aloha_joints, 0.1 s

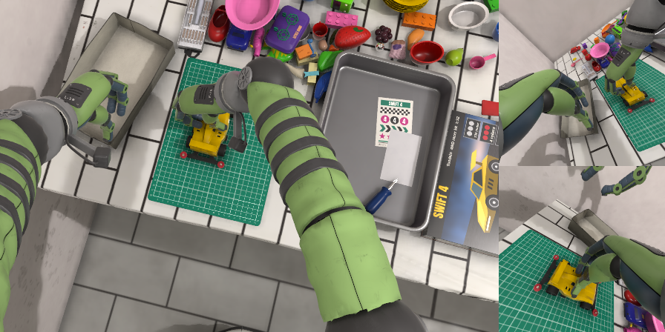R joints -29 86 -11 40 31 49 -79, 703 226 593, 1 -3 -100, 3 100 -3, 29, tips 14 17 147, 23 60 142, 6 62 143. L joints -32 39 -60 114 -88 -23 80, 631 359 724, -1 0 -100, -100 2 1, 30, tips 15 -18 147, 23 -63 144, 6 -64 144. Torso joints 268. Camera 454 86 1480, 21 5 -98, 24 -97 0
[-0.555, 0.681, -1.046, 1.984, -1.533, -0.405, 1.402, 0.25, 0.015, -0.018, 0.147, 0.023, -0.063, 0.144, 0.006, -0.064, 0.144, -0.512, 1.500, -0.186, 0.706, 0.542, 0.855, -1.381, 0.25, 0.014, 0.017, 0.147, 0.023, 0.060, 0.142, 0.006, 0.062, 0.143, 0.268]

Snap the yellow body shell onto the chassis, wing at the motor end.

[-0.558, 0.678, -1.047, 1.985, -1.536, -0.404, 1.404, 0.25, 0.015, -0.019, 0.147, 0.023, -0.063, 0.144, 0.006, -0.063, 0.144, -0.515, 1.434, -0.161, 0.807, 0.549, 0.822, -1.415, 0.34, 0.015, 0.010, 0.146, 0.023, 0.071, 0.144, 0.006, 0.072, 0.144, 0.267]
